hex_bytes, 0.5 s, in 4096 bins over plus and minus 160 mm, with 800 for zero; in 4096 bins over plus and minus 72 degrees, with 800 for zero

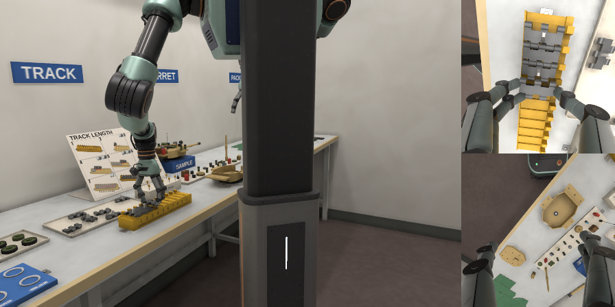R 81 103 1570, 0 100 0, -97 0 -23, 126, tips 0 -75 146, 12 74 147, -12 74 147. L -289 375 1088, 1 100 -4, -89 3 45, 46, tips 0 32 145, 12 -35 147, -12 -27 146. Base. Camera 441, 0 20 98, 100 3 0

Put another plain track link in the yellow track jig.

8008008008008008000008008008008008008008008008008007F5838800800800C06800800800800800800800800800800800800
